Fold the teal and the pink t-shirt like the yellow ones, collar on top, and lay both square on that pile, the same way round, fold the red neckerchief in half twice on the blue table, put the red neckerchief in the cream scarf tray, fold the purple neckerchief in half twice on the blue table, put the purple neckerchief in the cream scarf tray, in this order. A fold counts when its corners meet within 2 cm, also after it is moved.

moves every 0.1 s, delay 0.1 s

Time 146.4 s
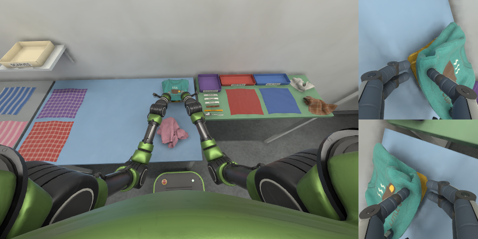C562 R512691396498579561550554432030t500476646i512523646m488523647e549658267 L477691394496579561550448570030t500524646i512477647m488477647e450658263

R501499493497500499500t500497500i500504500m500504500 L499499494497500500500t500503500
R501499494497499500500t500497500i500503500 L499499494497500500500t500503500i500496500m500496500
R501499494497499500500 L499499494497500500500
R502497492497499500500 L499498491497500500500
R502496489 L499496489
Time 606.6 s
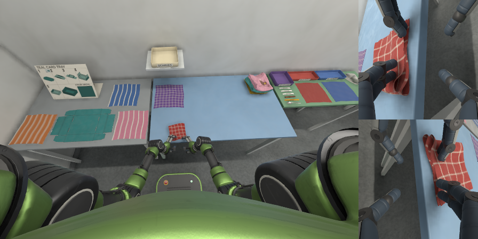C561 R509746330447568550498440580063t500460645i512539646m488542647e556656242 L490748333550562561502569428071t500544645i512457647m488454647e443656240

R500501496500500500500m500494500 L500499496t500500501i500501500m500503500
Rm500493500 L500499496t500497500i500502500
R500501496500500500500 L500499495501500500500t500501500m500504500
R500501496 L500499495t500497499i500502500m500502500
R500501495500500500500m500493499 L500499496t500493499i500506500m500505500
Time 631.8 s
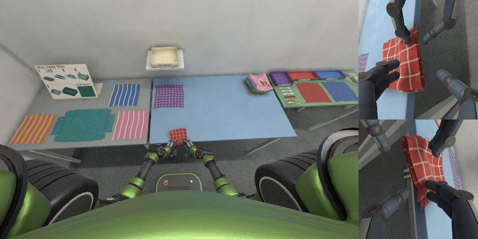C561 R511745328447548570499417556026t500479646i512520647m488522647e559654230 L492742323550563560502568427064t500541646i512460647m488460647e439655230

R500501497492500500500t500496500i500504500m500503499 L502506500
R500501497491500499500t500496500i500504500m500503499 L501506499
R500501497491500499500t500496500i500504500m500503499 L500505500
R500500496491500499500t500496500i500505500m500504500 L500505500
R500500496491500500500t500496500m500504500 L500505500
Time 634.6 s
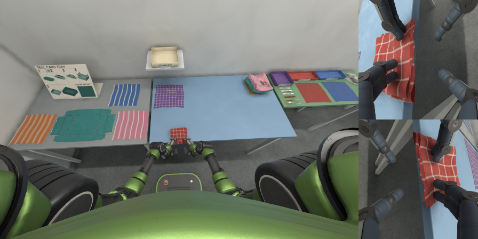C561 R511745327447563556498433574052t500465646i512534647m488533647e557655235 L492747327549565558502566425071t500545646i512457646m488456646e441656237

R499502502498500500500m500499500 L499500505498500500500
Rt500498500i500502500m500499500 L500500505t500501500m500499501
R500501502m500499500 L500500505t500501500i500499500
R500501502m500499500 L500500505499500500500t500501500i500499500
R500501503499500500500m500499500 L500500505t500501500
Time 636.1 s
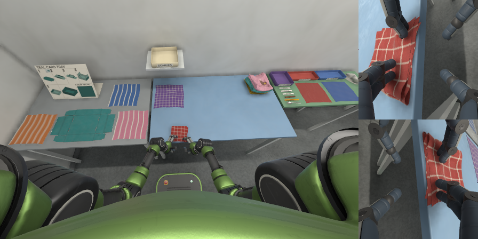C561 R511746329447565554498435576060t500461646i512538647m488539646e556656239 L492747332550567555502562422077t500547646i512454647m488453646e443656242

R500497501m500498501 L500497501m500501501
R500495501 L500495500
R499493500 L500494500
R499492499 L500493499
R500491499t500498500i500501500m500501500 L500492499
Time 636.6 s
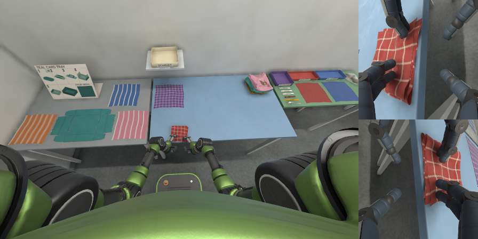C562 R511744329447566554498436577059t500461646i512538647m488537647e556656238 L492746332550567555502562422077t500547646i512454647m488454647e443656242

R500491499 L500491498
R500491500t500497500i500503500m500504499 L500491499
R499492499499500500500 L500491499
R499493500t500497500i500504500m500504500 L500492500
R499493500499500500500t500497500m500503500 L500492500
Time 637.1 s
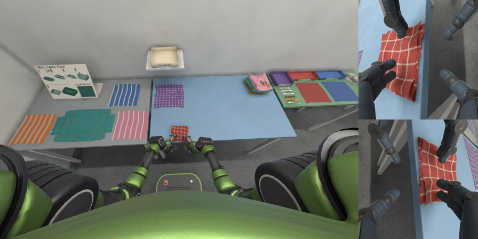C561 R511741329447566553498436577065t500459646i512540647m488540646e557656237 L492743332550567555502562422076t500547646i512454647m488454647e443656241

R499494500499500500500t500497500i500504500m500503500 L500492499
R498495500 L500493499
R498496500499500500500i500502500 L500494499
Rt500499500m500501500 L500496499
hold
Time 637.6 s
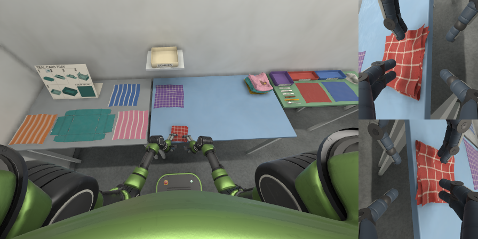C561 R511740330447567552498437578071t500456646i512544647m488543646e557656237 L492740332550567555502562422076t500547646i512454647m488454647e443656240

hold
R500499499
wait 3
R499501500 L499500499
R498502501501500500500 L498501499501500500500
R496503502 L496503498
R495504503502500500500 L496504498502500501500i500501500
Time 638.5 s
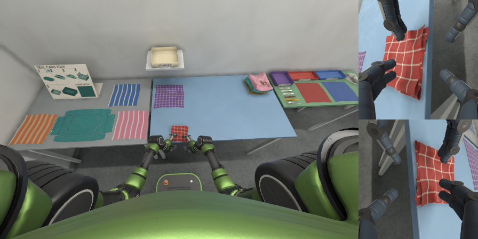C561 R510740330447567552498438578072t500455646i512544647m488544646e557656238 L492740332550567555502562422076t500547646i512454647m488454647e443656239

R495505503502500500500 L495504498503500501500t500496500i500503500m500503500
R495506503502500500500 L495505498t500499500i500501500m500501500
R495506503503500500500 L495506498503500500500t500495500i500504500m500504500
R495506503 L496506499503500500500t500499500i500501500m500500499
R496507502502500500500 L497506499503500500500t500500499m500501500
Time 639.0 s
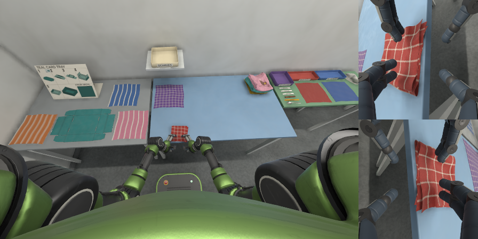C561 R508742331447565554498436576072t500455646i512544647m488544646e557656239 L490742332550566557502564423073t500545646i512455647m488455647e442656238

R497507501502500500500 L497506499503500500500t500501500i500499500
R498507500 L498506499t500501500
R499507499 L499506499502500500500
R500506499 L500506499
R500506499 L500506499
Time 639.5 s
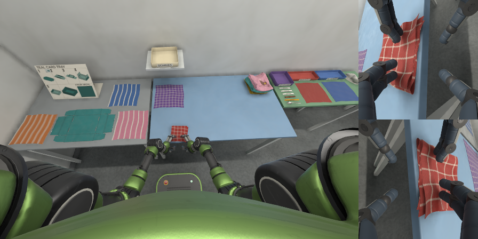C562 R507744332447564556498434575072t500455646i512544647m488544646e556656241 L489744332550564559502567426072t500545645i512456647m488456647e442656238

R501506499 L500506499
R500505499 L500505499
R500504499 L500504499
R500504499t500501500i500499500m500499500 L500504499t500499500i500501500
R500502499501500500500m500499500 Lm500501500
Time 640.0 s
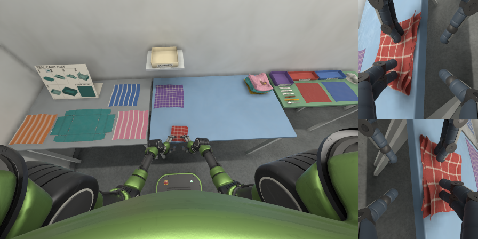C562 R507747332447564556498434575072t500455646i512544647m488544646e556656242 L489747332550563559502567426072t500545645i512456647m488456647e443656239

R500502499502500500500m500499500 L500502498501500500500m500500499
R500501499503500500500t500505500i500496500m500495500 L500501498502500500500t500495500i500504500m500504500
R500501498503500500500t500502500i500498500m500496500 L500500498503500500500t500497500i500503500m500503500
R500500498503500500500t500504500i500497500 L500500498504500500500t500496500i500503500m500504500
R500500497503500500500t500508499i500493500m500491500 L500500497504500500500t500492499i500507500m500509500
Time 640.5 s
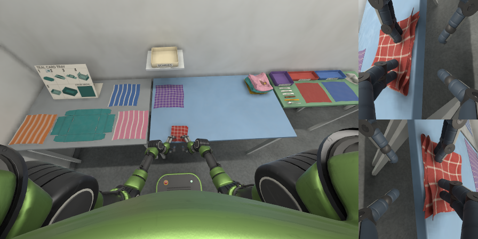C561 R507747332447563557498432573068t500458646i512541647m488545646e556656242 L489748332550562560502569427068t500542646i512459647m488455646e442656239

R500500497504500500500t500501500i500499500m500499500 L500500497504500500500t500499500i500501500m500501500
R500500497504500501500t500506499i500495500m500494500 L500500497504500500500t500494500i500505500m500506500
R500500497505500501500t500498500i500501500 L500500497504500500500t500502500i500499500
R500500498505500501500t500500501i500498500m500495500 L500500498505500500500t500499500i500501500m500505500
R500500497505500500500i500499500m500495500 L500500497505500500500t500501500m500505500
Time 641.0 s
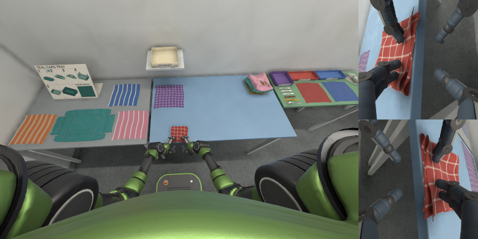C561 R507747331447559560499428569059t500464645i512537647m488542646e557656240 L489748331550559564502573431059t500537645i512463647m488458647e442656237

R500500497506500500500t500502500i500497500m500495500 L500500497506500500500t500497500i500502500m500501500
R500500497506500500500i500498500m500495500 L500500497506500500500t500492499i500506499m500505499
R500500497506500500500t500503500i500497500m500495500 L500499497507500500500t500497500i500504500m500505500
R500500497507500500500t500502500m500495500 L500499497507500501500m500505500
R500500497507500500500t500503500i500496500m500495500 L500499497507500501500t500500501i500502501m500505501
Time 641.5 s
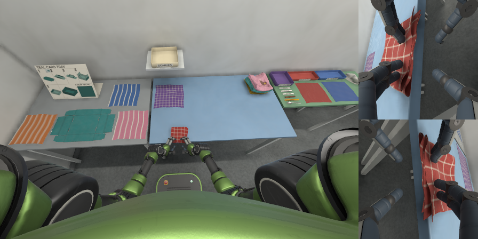C561 R507747331447554565499423564056t500464645i512535647m488539647e558656237 L489748330550554568502578437051t500532645i512467646m488462646e441656234

R501500497507500500500m500495500 L500500497507500501500i500502500m500505500
R501499497507500500500t500504500i500496500m500495500 L500500497507500500500t500497500i500503500m500505500
R501500497508500500500m500495500 L500500497508500500500t500498500m500505500
R500500497508500500500t500503500i500497500m500495500 L500500497508500500500t500496499i500503499m500503499
R500500497509500501500t500502500m500495500 L500500497509500500500t500491498i500507499m500507499
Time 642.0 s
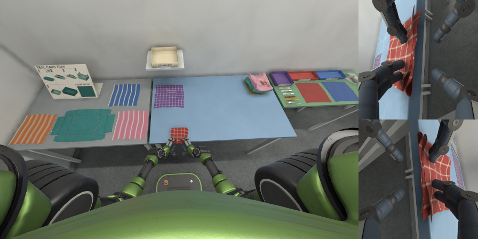C561 R507747330447548570499417556047t500468646i512531647m488535647e559655235 L489747330549548573501583445047t500532646i512469647m488466647e440656232

R500500497509500501500t500503500i500497500m500494500 L500500497509500500500t500497500i500503500m500505500
R500500497509500500500 L500500497509500500500m500505500
R500500497509500500500t500503500i500497500m500494500 L500500497509500500500t500500501i500501501m500502500
R500500497509500500500i500499500m500498500 L500500497509500500500t500493498i500505499m500506498
R500500497509500501500t500506499i500495499m500495499 L500500497509500500500t500499500i500500501m500502500
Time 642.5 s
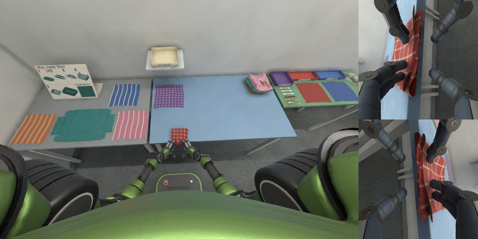C561 R507747330446539575499411546040t500472645i512527647m488530647e560655233 L489747329549539578501589455039t500527645i512473646m488470647e439655230

R500500497509500501500t500501500i500499500m500497499 L500500498509500500500t500496499i500503499m500504499
R500500498508500500500t500506498i500495499m500493498 L500500498509500501500t500502501i500501500m500502500
R500501498508500500500t500500501i500499500m500496500 L501500498508500500500i500501500m500500501
R500500498508500500500t500503500i500498500m500497500 L500500498508500500500t500497500i500504500m500503500
R500501498508500500500t500507499i500495499m500494499 L500500498508500500500t500500501i500501500m500502500
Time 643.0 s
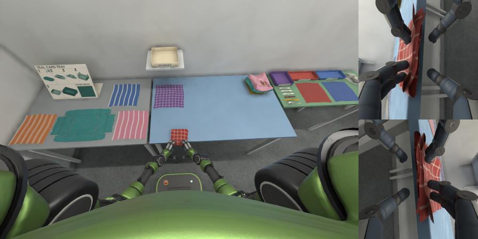C561 R507747329446530579499406535031t500477645i512523646m488527646e561655233 L489747328549529582501594466033t500524645i512476646m488473646e438655230

R500500498507500500500t500501500i500499500m500498500 L500501498507500500500t500497499i500502499m500503499
R500500499505501500500t500497501m500497500 L500500499505500501500t500491497i500507498m500508498
Rt500495501i500502501m500497500 Lt500501500i500499500m500503500
R500500499m500496500 Li500499501
R500500499501500500500 Li500497501
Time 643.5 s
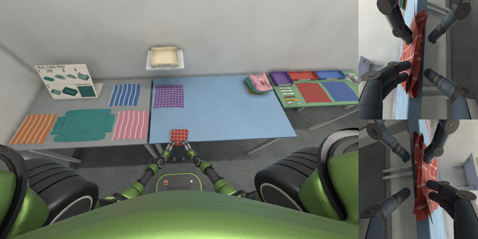C561 R507747329447523581500404527030t500477646i512522646m488525647e561655233 L489747328549523584500597474023t500518643i512479646m488476646e438655231

Rm500496499 Lm500502501
hold
Rm500495499 Lm500503500
hold
Lm500504499
Rm500495499
hold
Rt500501500i500499500m500496499
R500499500499500500500t500505499i500496499m500494499 L500499500499500500500t500495499i500504499m500506498
R501498500498500500500t500503500i500496500m500495500 L500498500498500500500t500497500i500504500m500505499
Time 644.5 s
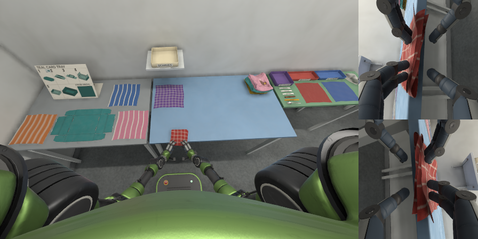C561 R507747328447523581500404526031t500476645i512523647m488524647e561655234 L489747328549523584500597474030t500524645i512477646m488476647e438655231

R501497500497500500500t500504499i500497499m500495499 L500497500497500499500t500497499i500503499
R500497500496500500500t500508497i500493498m500491497 L500497500497499499500t500493498i500506499m500509498
R500496501496500500500t500501500i500499500m500496499 L500497500497500500500t500501500i500499500m500501499
R500496501496500500500t500504499i500496499m500494498 L500496500497500500500t500497500i500503500m500504499
R500495500496500500500t500500502i500499501m500496500 L500496500496500500500t500500502i500502501m500504500
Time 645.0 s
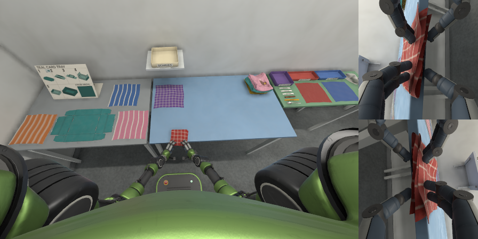C561 R507746329447526581499405530019t500484643i512517645m488522646e561655232 L489746328549525584501596471020t500518644i512482646m488479646e438655230

R500495501496500500500t500502501i500497501m500495500 L500495500496500500500t500498501i500503501
R500494500496500500500 L500494500495500500500t500498501i500503501m500504501
R500494501495500500500i500498500m500495500 L500494500495500500500t500499500i500501500m500502500
R500494501495500500500t500504499i500496499m500496499 L500494500494500500500t500495499i500504499m500504499
R500493501494500500500t500511496i500491497m500492497 L500494500494500500500t500498500i500502500m500503500
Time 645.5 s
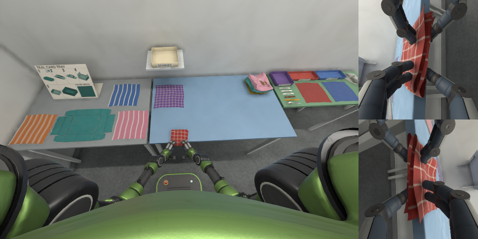C561 R507745329446530579499406535015t500484645i512515647m488517647e562654231 L489745328549530582500594465016t500517645i512484647m488483647e437655228

R500493500494500500500t500517493i500487495m500488495 L500493501494500500500t500494498i500505499m500505499
R499493500495500500500m500489496 L501493501495500499500t500489496i500509497m500509497
R499494500496500500500i500491497 L501494501496500499500t500484493i500513495m500513495
R500495500497500500500m500491497 L501494500497500500500
R500496500498500500500 L500495500498500500500t500491496i500508497
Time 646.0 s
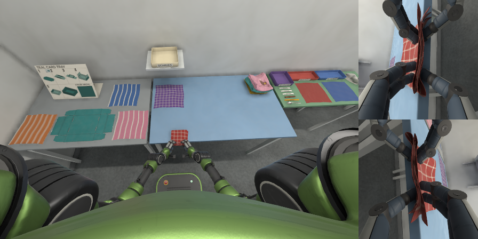C561 R507742329447536577499409542000t500493642i512509645m488511645e562654230 L489742328549536579501591458001t500508643i512491645m488490645e437655227

R500497500498500500500t500510495m500491497 L500496500t500489495i500509497m500510497
R500498500i500490496
hold
Lm500509496
Li500510496
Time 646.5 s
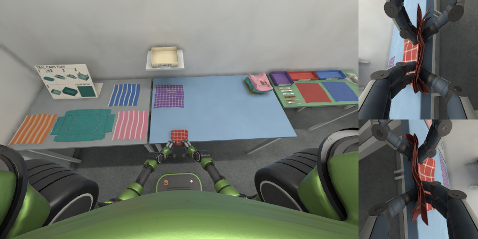C561 R507741329447538576499410544000t500493642i512510645m488510645e562654229 L489741328549537579501590457000t500508643i512491645m488492645e437654226

Lt500488495
R500499499
hold
R500500499 L500500499m500509496
Lt500488494
hold
hold
Lt500493497i500507498m500506498
Lt500497499i500504499m500502499
hold
Lt500496499
Lm500503499
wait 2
R500496499 L500496500499500500500m500504499
R500492500 L500492500
R500489500499500500500 L500489501
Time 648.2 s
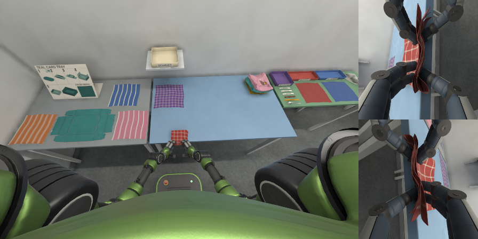C561 R507741329447538576499410544000t500493642i512510645m488510645e562654229 L489741328549537579501590457000t500508644i512491646m488491646e437654226

R500487501 L500487501
R500485501 L500485502
R500484502 L500483503
R500482503499500500500 L500482504499500500500
R500481504 L500481504
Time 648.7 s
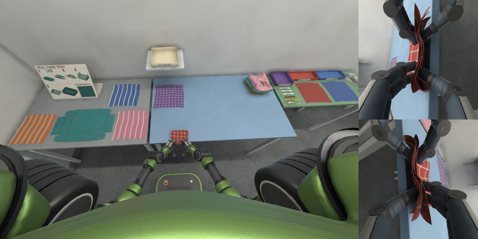C561 R507736329447539575499411545000t500493642i512510645m488510645e562653227 L489736329549538578501590456000t500509644i512491646m488491646e436654224

R500480505498500500500 L500480505498500500500
R500479506498500500500 L500479506498500500500
R500477508497500500500 L500477507497500500500
R500476509496500500500 L500476509496500500500
R500475512495500500500 L499475512495500499500
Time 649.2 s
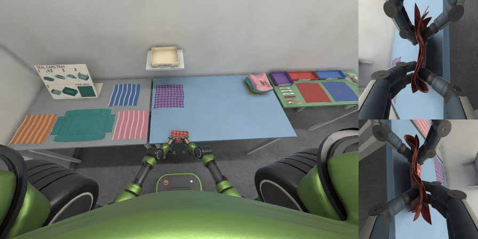C561 R507729332447540574499412547000t500493642i512510645m488510645e563653225 L489729331549540577501589454000t500509644i512491646m488491646e436654223

R500474514495500500500 L499474514494500499500
R500474517494500500500 L499473516494500499500
R500473518493500500500 L500473517493500500500
R499474518493500500500 L500474518493500500500t500495498
R499475517493500500500 L500474518493500500500
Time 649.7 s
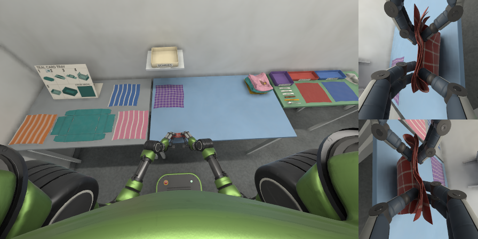C561 R507719337447546571499416554000t500493642i512510645m488510645e561654228 L489719336550546574501585447000t500509644i512491646m488491646e438654225

R499476516493500500500 L499476516493500500500
R500477515493500500500 L500477515493500500500
R500478514493500500500 L499478514493500500500
R500479513494500500500 L500479513494500500500
R500481512494500499500t500511495 L499481512495500500500
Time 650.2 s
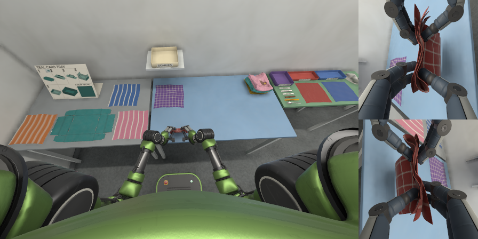C561 R507710343447553566499421562000t500493642i512510645m488510645e558655234 L489710343549553569501579439000t500509644i512491646m488491646e441656232

R500482511495500499500 L500482511495500500500
R500483511495500500500 L499484510495500500500
R500485510496500500500 L500484509495500500500
R500486509496500500500 L500486508496500500500
R500488507496500500500 L500487508496500500500
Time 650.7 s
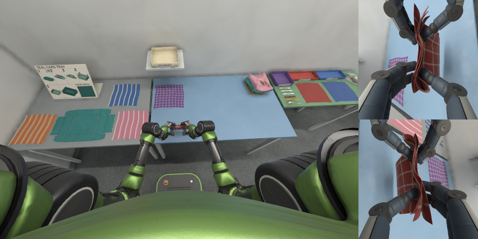C562 R507703348447558562499426567000t500493643i512510645m488510645e556656241 L489703347549557565501574433000t500509644i512491646m488491646e443656238

R500491505
hold
hold
hold
hold
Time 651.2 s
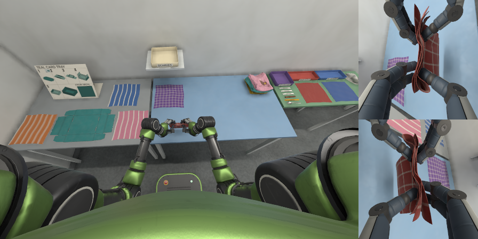C562 R507701348447560560499429570000t500493643i512510645m488510645e555656242 L489700347550560563501572431000t500509644i512491646m488491646e443657240

hold
hold
hold
R500502501 L500502501
R500505503 L500504503
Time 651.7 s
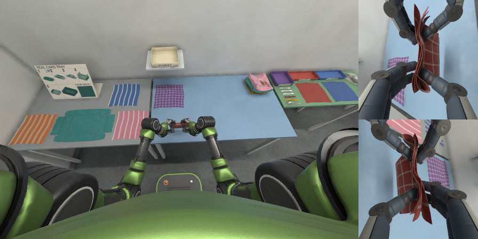C562 R507700350447560560499429570000t500493643i512510645m488510645e555656245 L489700349549560563501572431000t500509644i512491646m488491646e443656242

R500507505 L500507505
R500509505 L500508506
R499510505 L499510506
R499511505 L499511505
R500512504 L499512504
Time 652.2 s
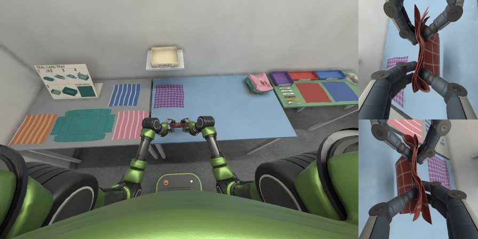C562 R507703352447560560499429570000t500493643i512510645m488510645e555656246 L489703351549560563501572431000t500509644i512491646m488491646e444656243

R500512504 L500512504
R500513503 L500513503
R500513503 L500514503
R500515502 L500515502
R500515501 L500515501
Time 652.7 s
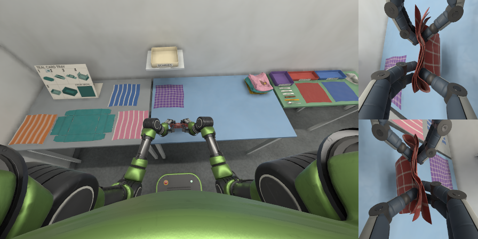C562 R507708354447560560499429570000t500493643i512510645m488510645e554656248 L489708353549560563501572431000t500509644i512491646m488491646e444656245

R500516499 L500516498
R500517496501500500500 L500516497501500500500
R500518494 L500518494
R500518491 L500518492502500500500
R500518489502500500500 L500519489
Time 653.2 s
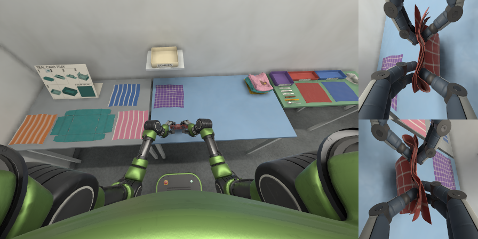C562 R507715352447559561499428570000t500493643i512510645m488510645e554657246 L489715351550559563501572431000t500509644i512491646m488491646e444657244

R501518488 L500519488502499500500
R501519486503500500500 L500519487503500500500
R501519486503500500500 L500519486503500500500
R500519484504500500500 L500518485503500500500
R500518484504500500500 L500518483503500500500
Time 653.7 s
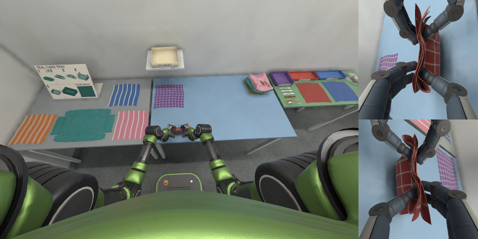C562 R507722349447558562499426568000t500493643i512510645m488510645e555656245 L489722349549557565502574433000t500509644i512491646m488491646e443656242

R500518482504500500500 L500518482504500500500
R501518481504500500500 L500518481505500500500
R501517480505500500500 L501518480505500500500
R501516480505500500500 L501517480505500500500
R500515480505500500500 L501515481505500500500
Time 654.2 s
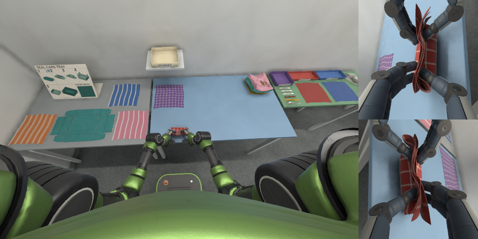C562 R507729343447554565499423564000t500493643i512510645m488510645e557656239 L489729343549554568502578437000t500509644i512491646m488491646e442656237

R500514481505500500500 L500514481506500500500
R500513481506500500500 L500513481506500500500
R501512481506500500500 L500512480506500501500
R501511481506500500500 L501510482506500500500
R501510483506500500500 L501510483506500500500
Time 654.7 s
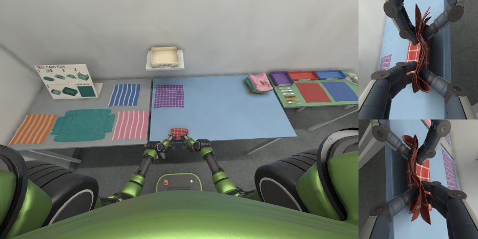C561 R507735336447549569499418558000t500493643i512510645m488510645e559655234 L489735336549549572502582443000t500509644i512491646m488491646e440655231

R501509485506500500500 L500509486506500500500
R501508488505500500500 L500509487505500500500
R500507490505500500500 L500508489505500500500
R500507491505500500500 L500507491504500500500
R500506492504500500500 L500506493504500500500
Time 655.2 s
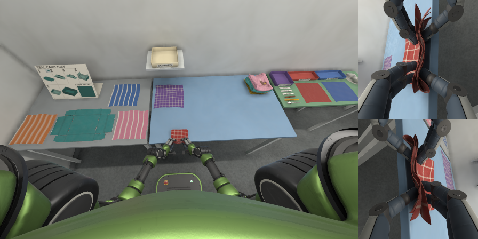C561 R507738331447544572499414552000t500493643i512510645m488510645e561654230 L489738330549543575501586449000t500508644i512491646m488491646e438655227

R500505494504500500500 L500505494504500500500
R500505495503500500500 L500504495504500500500
R500504496503500500500 L500504495503500501500
L500503497
hold
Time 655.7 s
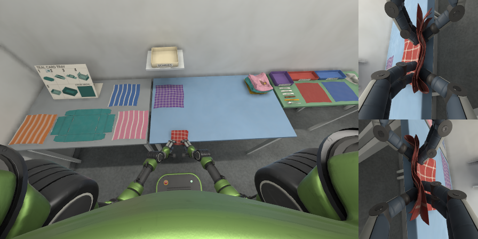C561 R507741329447540574499412547000t500493643i512510645m488510645e562654229 L489741328549540578501589454000t500508644i512491646m488491646e437654226

hold
hold
R500500500501500500500 L500500500501500500500
R500500501502500500500t500507497i500493497m500494498 L500499500502500500500t500498499i500502499m500502499
Rt500499501i500499500m500499500 L500499501t500503501i500499500m500498500
R500500501502500500500t500493503i500504501m500504502 L500500501502500500500t500506502i500495501m500495501
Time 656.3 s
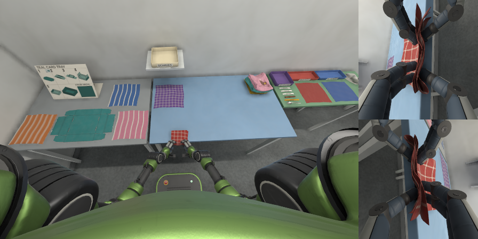C561 R507741329447539575499411545000t500493643i512510645m488510645e562654229 L489741328549538578501590455001t500509644i512491646m488491646e437654226

R500501500t500492503i500505502 L500502500t500507502i500494501m500495501
R500503500502500500500t500492502i500505501m500504501 L500503500502500500500i500495501
R500504500503500500500t500496501 L500504499503500500500t500503500i500498500m500498500
R500505499504500501500t500499500i500501500 L500505499504500500500t500501500
R500506499506500501500 L500506499506500500500
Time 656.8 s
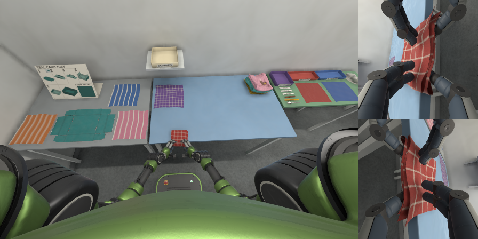C561 R507742329447537576499410543013t500484646i512514647m488514646e562654229 L489742328549536579501591458013t500516646i512486647m488486647e437655227

R500508498507500501500t500499500i500501500m500501500 L500508498507500500500t500501500i500499500m500499500
R500508498508500500500 L500508498508500500500
R500508497508500500500t500497500i500503500m500504500 L500507498508500500500t500503500i500496500m500496500
R500507497507500500500m500503500 L500506498508500500500m500497500
R501506498506500500500t500497500i500504500m500504500 L499506498506500500500t500503500i500496500m500496500
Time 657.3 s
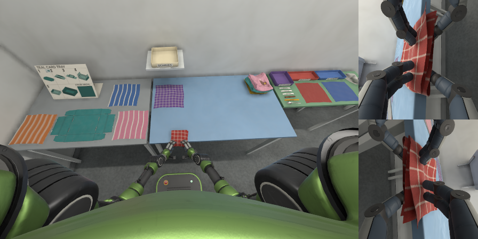C561 R507745329446529579500406534017t500482646i512516647m488516647e562654231 L489745328549529582501594467016t500517646i512484646m488484647e437655228

R501505499506500500500t500497500i500504500m500503500 L499506498505500501500t500504500i500496500m500496500
R501505499505500500500t500496500i500504500m500504500 L499505499504500501500
R500505499504500500500t500496500i500504500m500505500 L500505499504500500500t500504500i500496500m500496500
R500504499503500500500t500496500i500503500 L500504499503500500500t500503500i500496500m500496500
R500503499499500500500t500497500i500503500m500504499 L500503500500500500500t500503500m500496500
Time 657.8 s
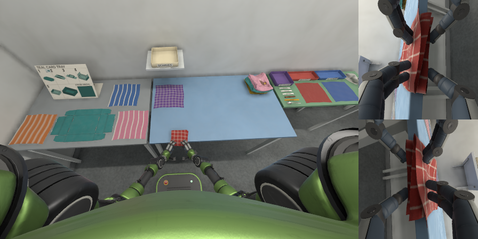C561 R507747328446523581500404527028t500477646i512521647m488523647e561655233 L489747328549523584500596473027t500522646i512479647m488477647e438655230

R500501500495500500500t500496500i500504500m500504499 L500501501495500500500t500504500i500496500m500496499
R499500501491500500500i500503500 L501499501491500500500m500497499
R500499501489500499500t500496500i500504500m500503500 L500499502489500499500t500504499i500496500m500497499
R500499501488500499500t500498500m500501501 L499499501488500500500t500502500m500499500
R501499501487500499500t500496500i500504500m500502501 L499499502487500500500t500504500i500496500m500498501
